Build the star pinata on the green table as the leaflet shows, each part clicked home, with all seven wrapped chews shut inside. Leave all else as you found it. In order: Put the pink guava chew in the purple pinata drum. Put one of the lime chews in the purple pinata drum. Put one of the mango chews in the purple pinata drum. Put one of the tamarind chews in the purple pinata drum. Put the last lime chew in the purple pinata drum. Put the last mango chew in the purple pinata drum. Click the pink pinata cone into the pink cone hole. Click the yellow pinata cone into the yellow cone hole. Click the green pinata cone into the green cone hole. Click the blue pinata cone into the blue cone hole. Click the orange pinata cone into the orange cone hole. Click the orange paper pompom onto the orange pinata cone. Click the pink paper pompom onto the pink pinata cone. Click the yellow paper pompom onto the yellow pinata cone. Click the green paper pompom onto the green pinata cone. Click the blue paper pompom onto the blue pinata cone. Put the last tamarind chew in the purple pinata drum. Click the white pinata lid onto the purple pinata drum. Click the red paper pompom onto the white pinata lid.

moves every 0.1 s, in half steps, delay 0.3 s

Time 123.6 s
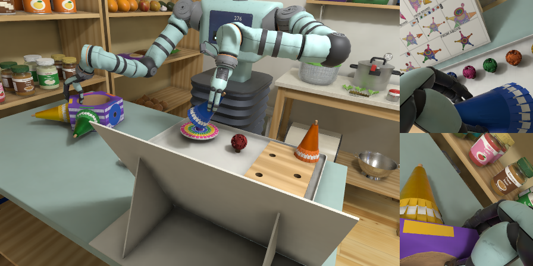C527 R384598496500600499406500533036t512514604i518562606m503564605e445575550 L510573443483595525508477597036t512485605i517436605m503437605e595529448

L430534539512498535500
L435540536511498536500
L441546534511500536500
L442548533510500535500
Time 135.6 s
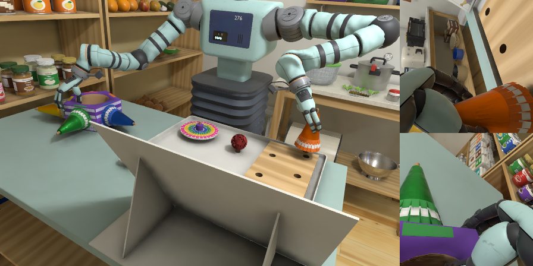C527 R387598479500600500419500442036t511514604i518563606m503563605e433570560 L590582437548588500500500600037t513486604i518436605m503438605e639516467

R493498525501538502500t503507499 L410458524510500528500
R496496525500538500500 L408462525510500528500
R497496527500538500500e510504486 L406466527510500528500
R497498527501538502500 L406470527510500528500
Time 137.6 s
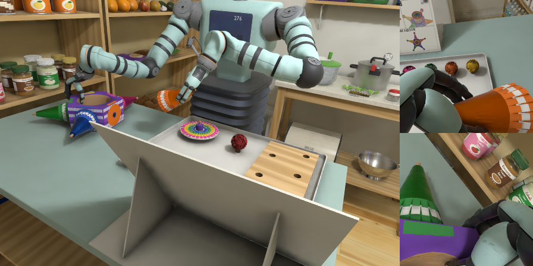C527 R384598497500600500407500538035t512515604i518563605m503563605e447575548 L486576464450579536518468593037t513486604i518436605m503438605e584547452

L431568519511498536500
L431566519509498533500t499493499
L435564519508498529500
L443556520504500519500
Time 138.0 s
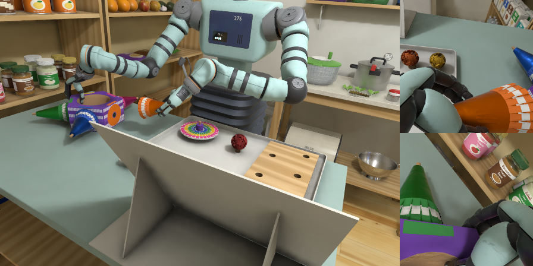C527 R384598497500600500407500538035t512515604i518563605m503563605e447575548 L469590468431559543526465590037t513486604i518436605m503438605e580565463

L452544519e456514531
R503498500 L464528515500498503500e461504520
L475516510
L487506506
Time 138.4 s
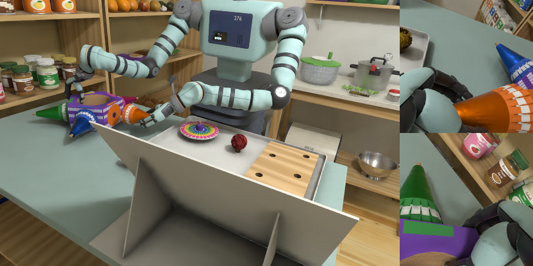C527 R384598497500600500407500538035t512515604i518563605m503563605e447575548 L455602473422544546532465588037t512486604i518436605m503438605e572575474

hold
hold
hold
hold
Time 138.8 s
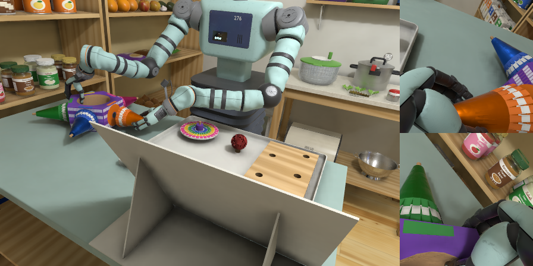C527 R384599497500600500407500538035t512515604i518563605m503563605e447575548 L449605475422543545532465588037t512486604i518436605m503438605e565575478

L504498499
Lt501493499
hold
L503498500
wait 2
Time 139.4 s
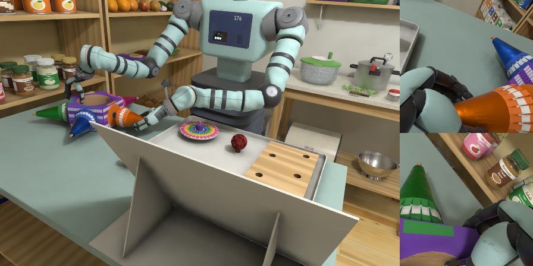C527 R384599497500600500407500538035t512515604i518563605m503563605e447575548 L450605474422543545532466588037t512486604i518436605m503438605e565575478

L498498504
L491498509
L490498510
L491496509500498500500
L495496506
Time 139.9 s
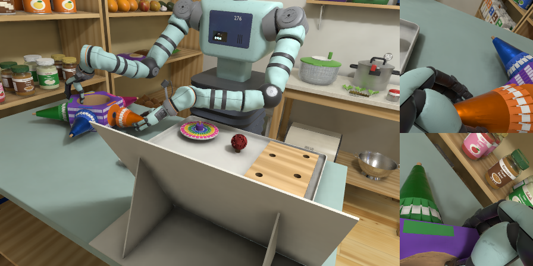C527 R384599497500600500407500538035t512515604i518563605m503563605e447575548 L449606475422543545532466588037t512486604i518436605m503438605e565575478

L495498503
L493498505
L493496505
L492496503
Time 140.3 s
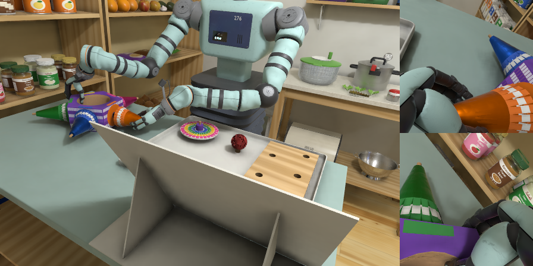C527 R384599497500600500407500538035t512515604i518563605m503563605e447575548 L447606476421543544531466589037t512486604i518436605m503438605e563576480

L492496503
hold
L500496503
hold
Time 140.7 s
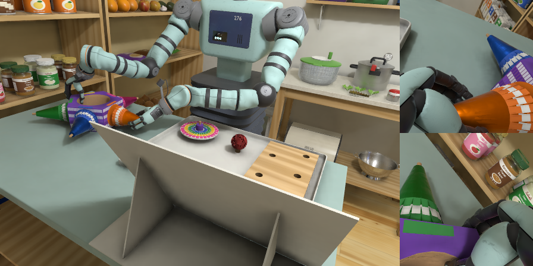C527 R384599497500600500407500538035t512515604i518563605m503563605e447575548 L445606477421543544531465589037t512486604i518436605m503438605e561575481

hold
Rt505509499i499494499 L495498503t502491499i500506500
Rt505514498i499491499m500496500 L487498506t502486498i500509499m501505499
Rt505515497i499490498m500495499 L483496507t502485497
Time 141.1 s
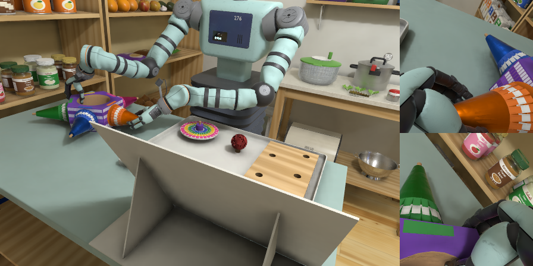C527 R384599497500600500407500538035t512515604i518563605m503563605e447575548 L444606477421543544531466589037t512486604i518436605m503438605e560575481

L483496507t501484497i499510498m500506499
Rm501495499 L481496508t501485497
Rt504512498i499488498 L480496509
L481496511
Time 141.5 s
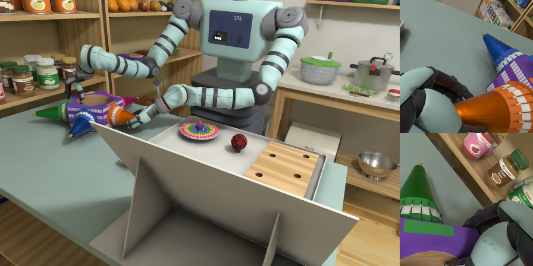C527 R384598497500600500407500538034t512516604i518563605m503563605e447575548 L442606478421543544531465589036t513485604i518436605m504438605e557575482

Rt504508499i499486498m501490498 L482496513
hold
L490498510
Rt503507498
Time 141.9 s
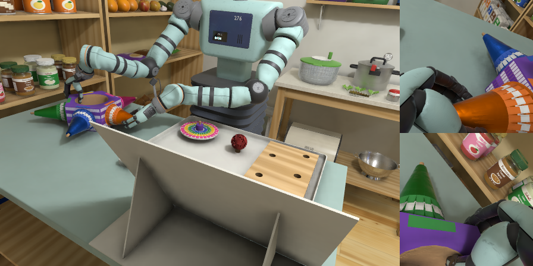C527 R384598498500600501408499538034t513520604i519567606m503567606e447575548 L439606479422544544531465589036t511486604i517436605m503438605e554574483

Ri498485497
L492498510t502488499i501507499m501504499
L502498506t501496500i500502500m500501500
Rt502506499 L514498502t500501500i500499500m500499500
L528494495t500501500m500499500e526504484
Ri498485498 L541488489t499502500i500498500m500498500e539502475
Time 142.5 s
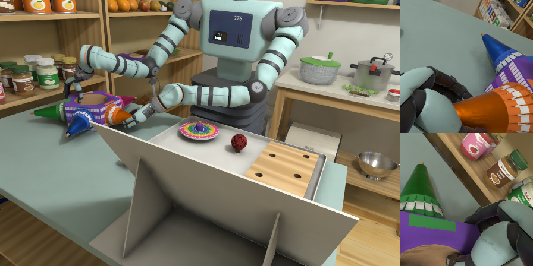C527 R383598498500600501408499538034t514521604i519568605m503567606e447575548 L438606479421544544531465589037t511486604i517436605m503438605e554574483

Rt503512497i498488498m500493498 L558472479498502501500t499503500i500498500m500498500
L568462475496502498500t500506500i500494500m500492500
Rt504514497i499490498m501495499 L554466469489506488500t501508500i500491500m500489500
L535476466482512478500i501493500
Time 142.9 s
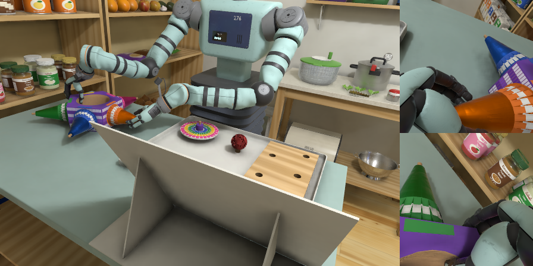C527 R384599498500600500407500538034t513516604i518563605m503563605e447575548 L445604477421543544531466589040t511488604i517434605m503436605e559575480

L520482466478514476500t501504500i501496500
L514486468477514474500e489446456
L513488469477514474500e484446460
L511488468477512474500
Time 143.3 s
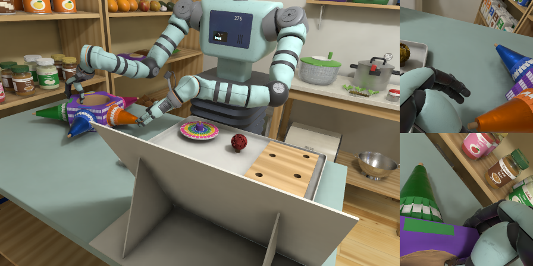C527 R384599497500600500407500538034t513516604i518563605m503563605e447575548 L455599470429556543533472590057t512496604i517426605m503426605e568571471

L513486469477512474500
L511486470477514474500
L511488470476514473500
L511490470476512473500
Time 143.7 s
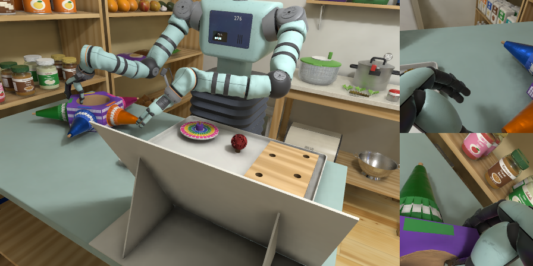C527 R384599497500600500407500538034t513516604i518563605m503563605e447575548 L458597462446575538537481591059t512497604i518425605m503425605e566560463

Rt502514498 L511488470477512474500
L512488472477512474500
L512488472477512474500
L512490472477514474500
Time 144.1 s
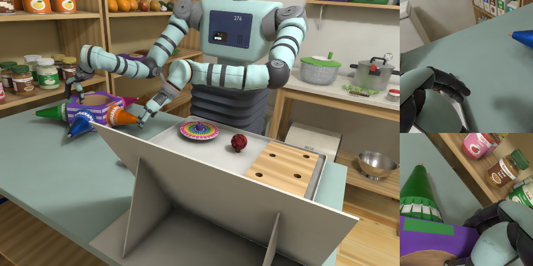C527 R384599497500600500407500538034t513516604i518563605m503563605e447575548 L461596455466590527543489590059t512497604i518425605m503425605e562552459

L512490472477514474500
L511490470476512476500
L511492470476512476500
L512492472477512474500
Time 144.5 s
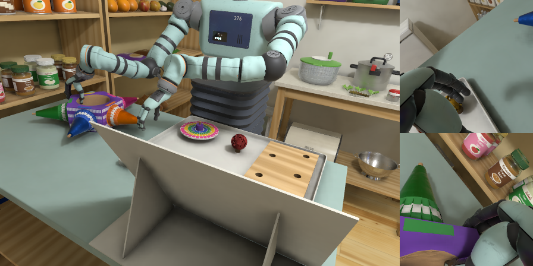C527 R384599497500600500408500538034t513515604i518563605m503563605e447575548 L464594448486598513551496586059t512497604i518425605m503425605e557545458

L512490472477512474500e478474503
L512490472477512474500
L512492472477512474500
L513492474477514474500
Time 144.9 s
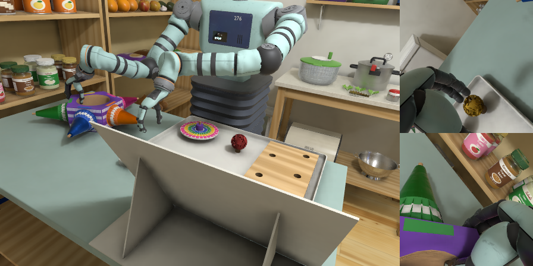C527 R384599497500600500408500538034t513515604i518563605m503563605e447575548 L467593441506600496558500581059t512497604i518425605m503425605e553540458

L513492474476514476500
L512492472476512476500
L512494472477512474500
L512494472477512474500
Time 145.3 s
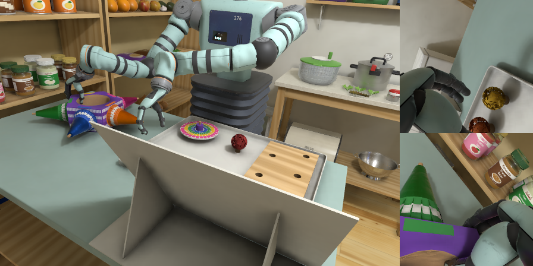C527 R384599497500600500408500538034t513515604i518563605m503563605e447575548 L470592433524594477566502575059t512497604i518425605m503425605e549536459

L513496474477512477500
L514502475480512478500
L513520481487508485500
L511532488493504493500
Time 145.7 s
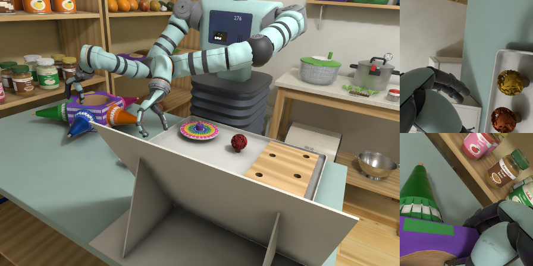C527 R384599497500600500408500538034t513515604i518563605m503563605e447575548 L472591426538583458573501568059t512497604i518425605m503425605e546535461

L507522493
hold
hold
hold
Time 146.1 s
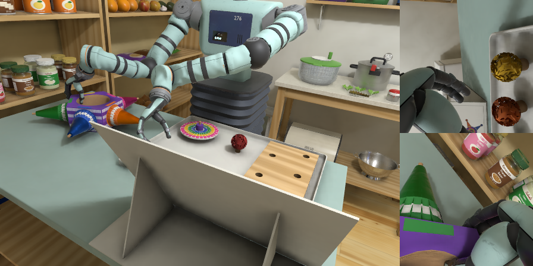C527 R384599497500600500408500538034t513515604i518563605m503563605e447575548 L475596422543574449577499564059t512497604i518425605m503425605e544537462

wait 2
L504510499t501493500i500506500m501505500
L508522497
L508528494t500494500i500505500m500505500e494512509
L508532494t500495500i500505500m500505500e490512510
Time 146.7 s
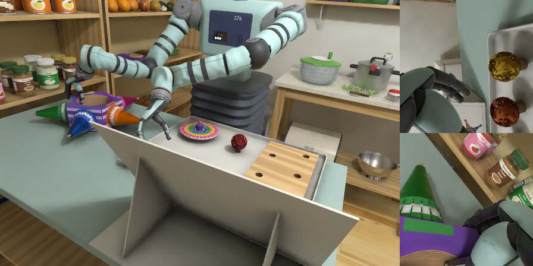C527 R384599497500600500408500538034t513515604i518563605m503563605e447575548 L475596422543574449577500564059t512497604i518425605m503425605e544537463

L507528495498498501500t500495500i500505500m500505500
L505524497i500505500m500505500
L504518499500500500500t500496500i500505500m500505500
L504514502t500496500i500505500m500505500
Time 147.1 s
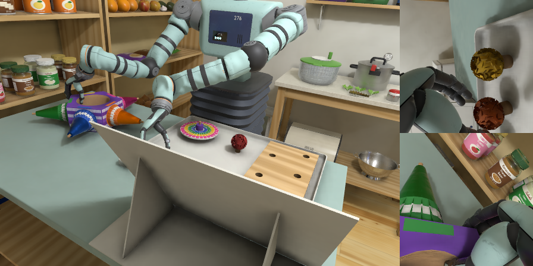C527 R384599497500600500408500538034t513515604i518563605m503563605e447575548 L476603420543574449577500564044t513489604i518433605m503432605e544540464

Lt500496500i500505500m500505500
L503500500t500499500i500501500m500501500
Lt500495500i500501500
Lt501493499i500502499m500501499
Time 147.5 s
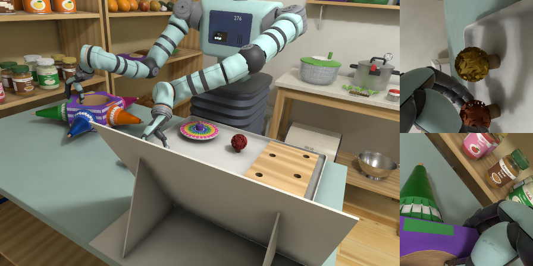C527 R384599497500600500408500538034t513515604i518563605m503563605e447575548 L476608420543574449576500565035t513485604i518438605m503438605e543543466

Lt501492499i500504499m500503499
Lm500504499
hold
hold
L503490500
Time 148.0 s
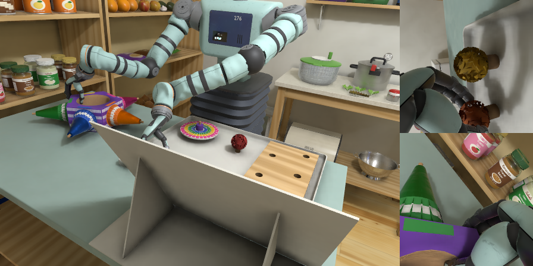C527 R384599497500600500408500538034t513515604i518563605m503563605e447575548 L476608420543574449576500565034t513484604i518439605m503438605e542543466

L503482500
L503472500
L502460503
L502442503502498503500
L504426502506496508500
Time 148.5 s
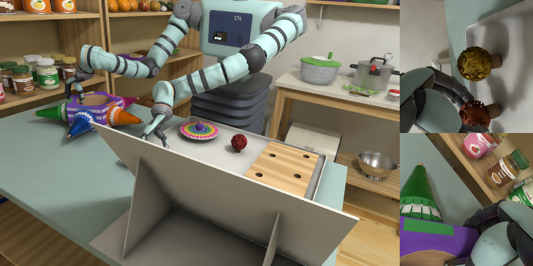C527 R384599497500600500408500538034t513515604i518563605m503563605e447575548 L476606420543574449576500565033t513484604i518439605m503438605e543542466

L503408505512494514500e524450468
L504398509515492519500e527444469
L504406517520490522500e530454474
L504424524523488526500e529466479
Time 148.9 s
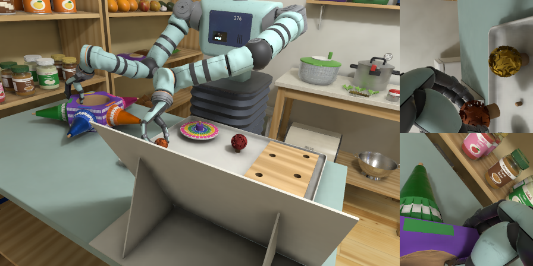C527 R384599497500600500408500538034t513515604i518563605m503563605e447575548 L476595420542576451576501565033t513484604i518439605m503438605e547536461

L503448529524486527500
L502468535524486527500
Rt501514497 L503484539524488527500
L504494541524488527500
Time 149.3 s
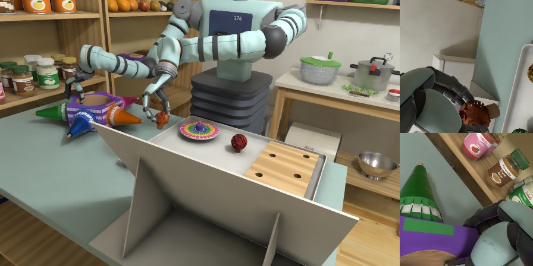C527 R384599497500600500408500538034t513515604i518563605m503563605e447575548 L476576424531589465571504571033t513484604i518439605m503438605e554526454

L504498541524488527500t499493499
L503498539523488526500
L504498541523488526500
Rt501512498i499492499 L504496541524488527500
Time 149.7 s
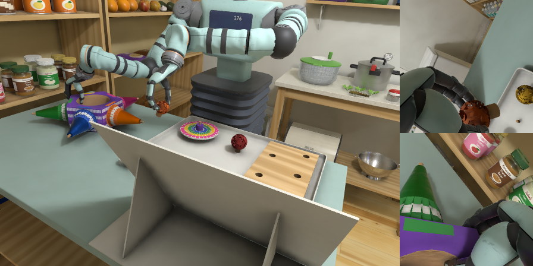C527 R384599497500600500408500538034t513516604i518563605m503563605e447575548 L476572433513598484563504578033t513484604i518439605m503438605e560526452

L504498541524488527500
Rt501514497i499490498 L504498541524488527500
Rt501512498i499492498 L504498541524488527500
Rt501513498i499491499 L504500544524488527500
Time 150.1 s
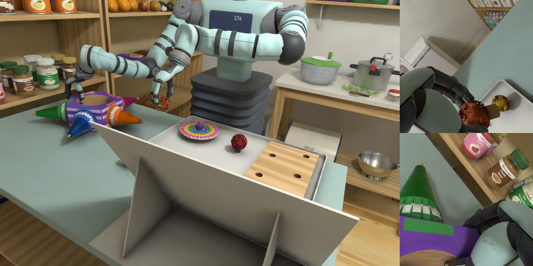C527 R384599497500600500408500538034t513516604i518563605m503563605e447575548 L476572442494600502555502584033t512484604i518439605m503438605e566530450

Rt501512498i499492499 L503502542524488527500
Rt501513498i499491499 L504506541523488526500
Rt501514498i499490498 L505516538521488527500
L504534534522488528500
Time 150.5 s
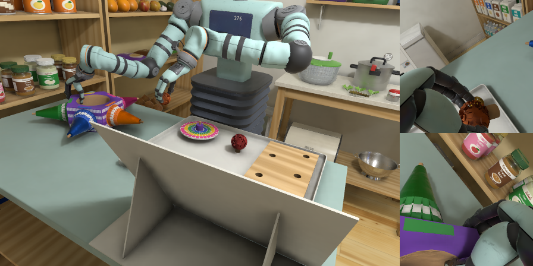C527 R384599497500600500408500538034t513516604i518563605m503563605e447575548 L476572452472594518546497588033t512484604i518439605m503438605e573536450

L503560529524488527500e533570526
L503584522522490524500
L497596517518490522500
L490596514514492520500
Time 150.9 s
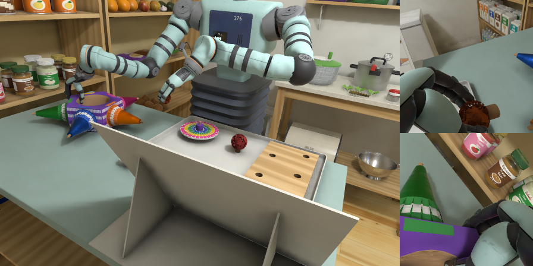C527 R384598497500600500408500538034t513515604i518562606m503563605e447575548 L476576460451582530539490591033t512484604i518439605m503438605e579547453

L477578516508496511500
L464554518503498505500e466530529
L463530516e461514518
L470512513
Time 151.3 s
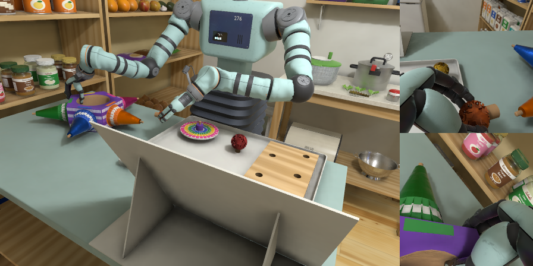C527 R384598497500600500408500538034t513516604i518562606m503563605e447575548 L474596464437568537535483592033t512484604i518439605m503438605e584564462

Rt502513497i499492498 L486504508
Rt502514497i499491498 L497500502
Lt501493499
hold
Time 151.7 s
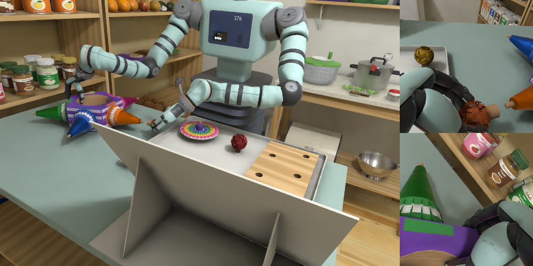C527 R384598497500600500408500538034t513515605i518562605m503563605e447575548 L466604468435566537535482592033t512484604i518439605m503438605e577569467

L501496502
L497496502
L493494500500498500500
Rt501512498i499492499 L493494500
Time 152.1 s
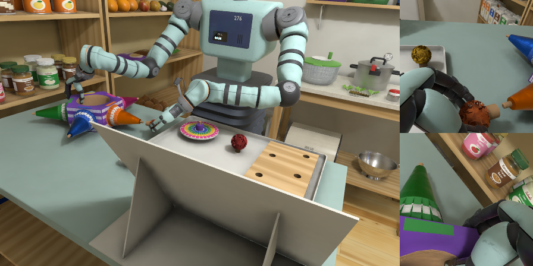C527 R384599497500600500408500538034t513516604i518563605m503563605e447575548 L466605468435566537534482592033t513485604i518439605m503438605e577569467

Rt501513497i499491498 L494496502
Rt501514497 L495496503
L495496503
Rt501509499i499494499m500496499 L495496503
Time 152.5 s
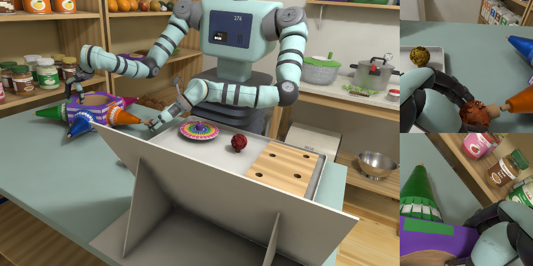C527 R384599497500600500408500538034t513516604i518563605m503563605e447575548 L464604468435566537534482592033t513485604i518439605m503438605e575569468

Rt501511499i499493499 L497496502
Rt501513498i499492499m501495499 L495498503
Rt502514497i499491498 L495498503
Rm501495498 L495496503
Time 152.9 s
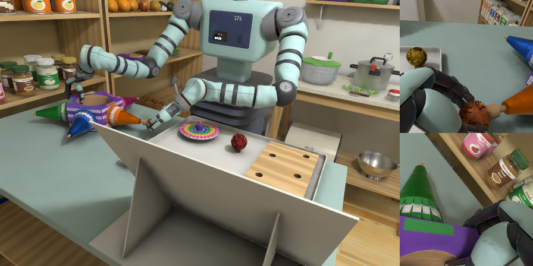C527 R384599497500600500408500538034t513515604i518563605m503563605e447575548 L463604468435566537534482592033t513485604i518439605m503438605e574569468

hold
Rt501509499i499494499m500496499
L501498502
hold
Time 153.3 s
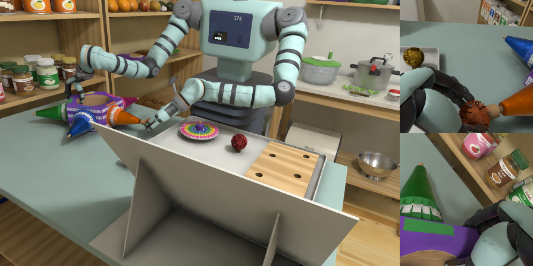C527 R384599497500600500408500538034t513516604i518563605m503563605e447575548 L462604469435566537534482592033t513485604i518439605m503438605e572569468

Rt501511498i499493499
Rt501513498i499492499 L501496502t501491498i499505499
Rt501512498i499493499 L493496505t501486497i499508499m501506499
Rt501510499 L486496508t501485497
L486498508i500509498
L487496506
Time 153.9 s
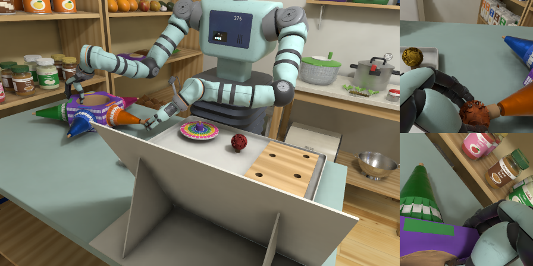C527 R384599497500600500408500538034t512515604i518563605m503563605e447575548 L461604469435566537534482592033t513484604i517439605m503438605e572569469

Rt501511498i499491499m501495499
Rt501512498i499489498m501493498
Ri499488498
hold
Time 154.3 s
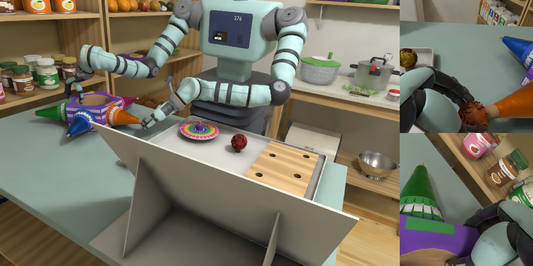C527 R384598498500600500408500538034t513517604i518564606m503564606e447575548 L458604470435566537533482593032t512484604i517440605m504438606e569569470

Rt501508498i499491498m501494498 L501496504t502489498i500506499m500505499
Rt500503500i500497500m500498500 L514492500t501496500i500502500m500502500
R504494499t500499500i500501500m500501500 L530484491t500501500i500499500m500499500e527492483
R503480500i500502500m500502500 L547472477495502493500t499501500i500499500m500499500e537476469
R503466500t500499500i500503500m500503500 L554464465491504487500t499503500i500498500m500497500e536462460
R503454498498494501500t500499500i500503500m500503500 L545470459486506480500t500508500i500492500m500493500
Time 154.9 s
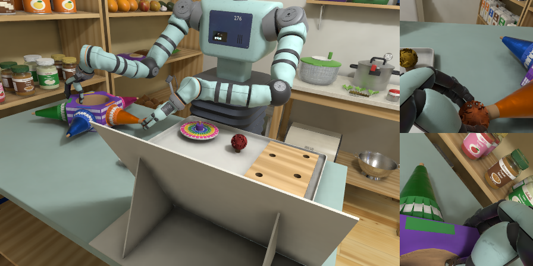C527 R384599497500600500408500538035t512516604i518564605m503564605e447575548 L459604470435566537534482592033t513484604i518439605m504437606e570569469

R503452493500488500500t500494500i500505500m500505500 L531480457482508474500t501512500i500486500m500488499
R500468486500480500500t500489500i500510500m501510500 L525484456479510471500
R498488480500472500500t500487500i500510500m501510500e476492514 L525486456479510471500m500494500
R498496480500466500500 L525488456479510471500m500498500
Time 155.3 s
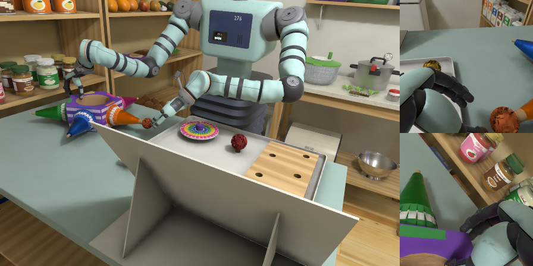C527 R384593497500600500407500536040t512514605i518567606m502567606e447574547 L469598462442574534534485593039t512487604i518437605m504434606e577562462

R500496478500464500500 L525488456479510471500
R502496474498462501500 L525488456479510471500
R503496476498462501500 L525486456479510471500
R506496477499462498500 L526488457479510471500
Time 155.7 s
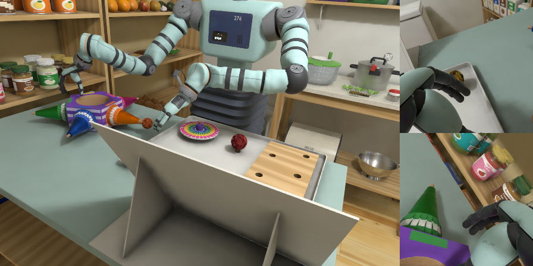C527 R384589493500600500402500517062t512502605i518577606m503577606e443573548 L475596452462589524539492592059t513496604i518425605m504425605e576552456

R508498477499464498500 L526488457479508471500e483462490
R510498476497464500500 L525488456479508471500
R511496478498462501500 L523490457479510471500
R511496478500462500500 L525490458479510471500
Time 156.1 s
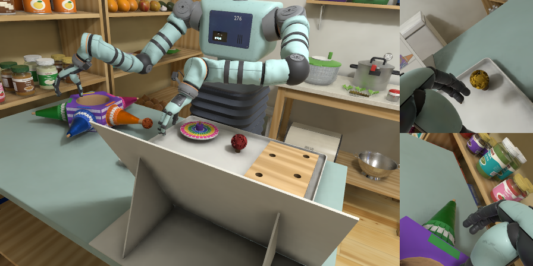C527 R384589487500600500401500489065t512500605i518578606m503578606e439571552 L481595441485598511544497590060t513497604i518425605m504425605e573545453

R512496479499464498500 L526490457479508471500
R516498481499464498500 L526490457479508471500
R516498484500464500500 L526492457479510471500
R517498486498464501500 L526490457478510472500
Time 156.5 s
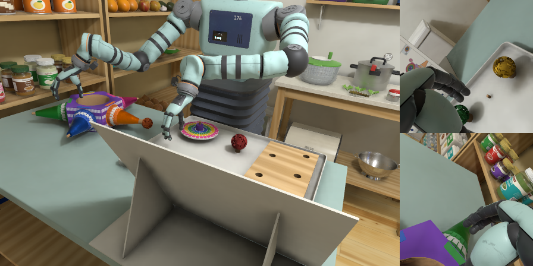C527 R386589482500600500408500461065t512500605i518578606m503578606e436570555 L487593431507600496550500586060t513497604i518425605m504425605e570538451

R517500486497466500500 L526492457478508472500
R515498490499472498500 L526492457479508471500
R513498491499476498500 L525492458479510471500
R511498492500480500500 L525496458481510472500
